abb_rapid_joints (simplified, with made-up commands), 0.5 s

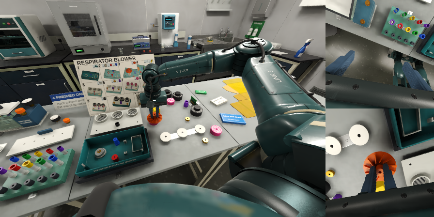R joints 106 38 -112 101 -80 76 75, 464 -165 101, 1 0 -100, 26 97 0, 16. L joints -7 115 18 104 116 -94 20, 373 424 265, 0 0 -100, 0 -100 0, 110. Torso joints 390. Base. Head -26 41. Camera 105 -37 475, 68 -33 -66, -43 -90 0
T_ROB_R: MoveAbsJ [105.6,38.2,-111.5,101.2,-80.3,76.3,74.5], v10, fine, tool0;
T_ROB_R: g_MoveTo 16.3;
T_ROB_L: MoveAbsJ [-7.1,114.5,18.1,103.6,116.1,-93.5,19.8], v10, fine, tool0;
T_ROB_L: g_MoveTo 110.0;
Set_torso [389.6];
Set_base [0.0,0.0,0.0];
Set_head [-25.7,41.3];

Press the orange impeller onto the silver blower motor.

T_ROB_R: MoveAbsJ [104.3,19.5,-108.7,96.0,-78.1,75.0,85.5], v300, fine, tool0;
T_ROB_R: g_MoveTo 8.7;
T_ROB_L: MoveAbsJ [-7.0,114.5,18.1,103.5,116.1,-93.6,19.7], v10, fine, tool0;
